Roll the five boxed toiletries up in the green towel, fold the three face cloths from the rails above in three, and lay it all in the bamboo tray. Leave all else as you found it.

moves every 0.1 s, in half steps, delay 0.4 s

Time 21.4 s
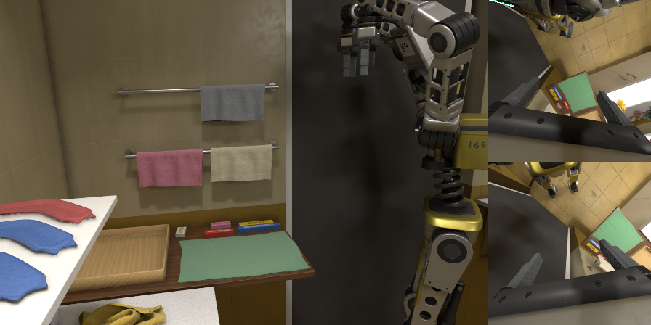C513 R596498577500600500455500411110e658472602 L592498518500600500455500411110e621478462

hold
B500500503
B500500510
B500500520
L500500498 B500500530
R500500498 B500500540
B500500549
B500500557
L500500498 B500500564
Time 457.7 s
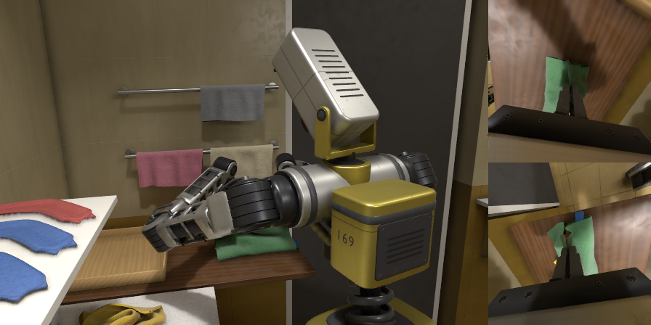C513 R527618530495596526516527405004e596595522 L480618521495597523479476595004e447589451

hold
hold
hold
hold
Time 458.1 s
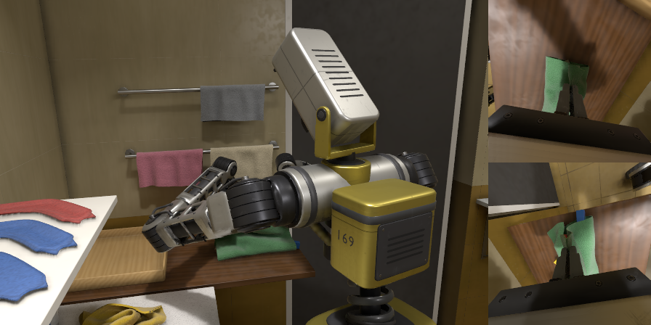C513 R527618530495596526516527405004e596595522 L480618521495597523479476595004e447589451

hold
hold
hold
hold
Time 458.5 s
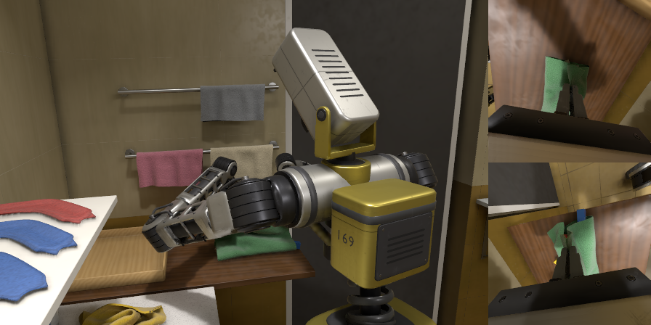C513 R527618530495596526516527405004e596595522 L480618521495597523479476595004e447589451

hold
hold
hold
hold
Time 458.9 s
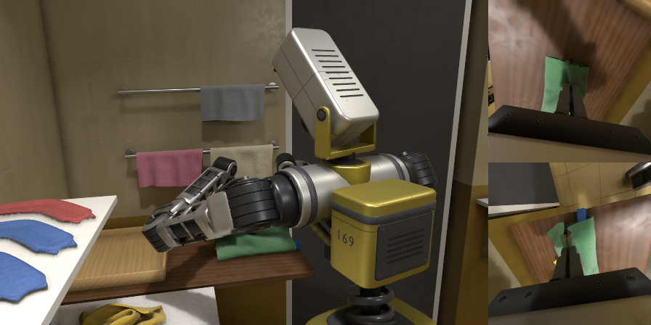C513 R527618530495596526516527405004e596595522 L480618521495597523479476595004e447589451

hold
hold
R503498481501500498500e501490506 L504498483500502500500
R507496461e502482511 L508496467498504499500e482492480
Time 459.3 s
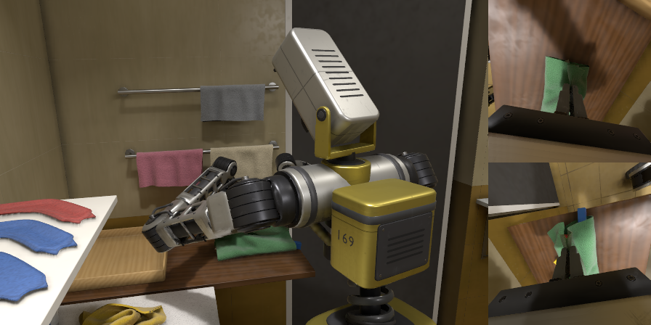C513 R527618530495596526516527405004e596595522 L480618521495597523479476595004e447589451

R510498453e503484509 L509500455497504498500e475486473
R513506453e504492505 L510506453e479492471
R511512452498500499500e502498501 L510514453496502499500
R511514452e500500500 L508516452496502499500
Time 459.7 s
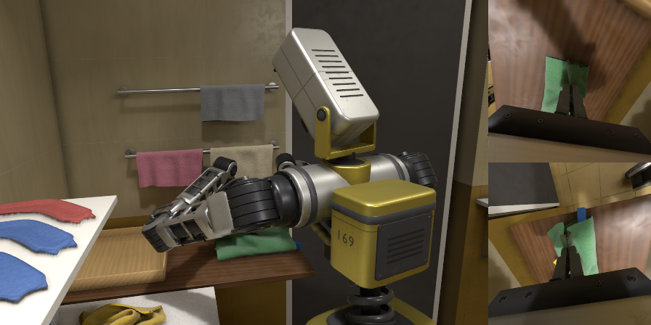C513 R528618528496596526517527405004e596593524 L480617518495597523480476595004e445589449

R508514452496500499500e499496502 L508516452496502499500
R510516453e499492504 L510516453496502499500e485498473
R510518456e499490504 L509518455496502499500e482488473
R510520456498500499500e497488505 L508520457494502498500e486492474
